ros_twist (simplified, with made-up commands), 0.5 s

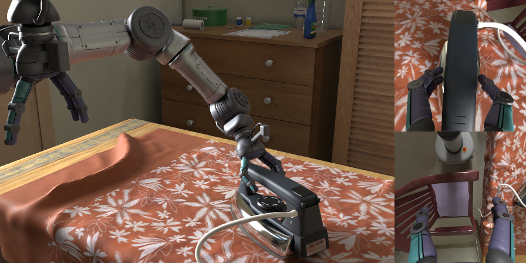R 273 42 308, 0 0 -100, 0 100 0, 83, tips 0 -50 96, 8 49 97, -8 49 97. L 352 457 91, 66 -28 -69, -40 -92 -1, 48, tips 0 30 96, 8 -29 97, -8 -29 97. Camera 726 -293 484, -55 77 -33, 82 58 -1

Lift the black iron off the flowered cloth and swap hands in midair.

right_twist: {linear: {x: 0.000, y: 0.000, z: -0.001}, angular: {x: 0.00, y: 0.00, z: 0.00}}
right_gripper: {position: 0.083}
right_thumb: {thumb_x: 0.000, thumb_y: 0.000, thumb_z: 0.000}
right_index: {index_x: 0.000, index_y: 0.000, index_z: 0.000}
right_middle: {middle_x: 0.000, middle_y: 0.000, middle_z: 0.000}
left_twist: {linear: {x: 0.001, y: 0.000, z: -0.002}, angular: {x: 0.00, y: 0.00, z: 0.00}}
left_gripper: {position: 0.033}
left_thumb: {thumb_x: 0.000, thumb_y: -0.011, thumb_z: 0.000}
left_index: {index_x: 0.000, index_y: 0.014, index_z: 0.000}
left_middle: {middle_x: 0.000, middle_y: 0.014, middle_z: 0.000}
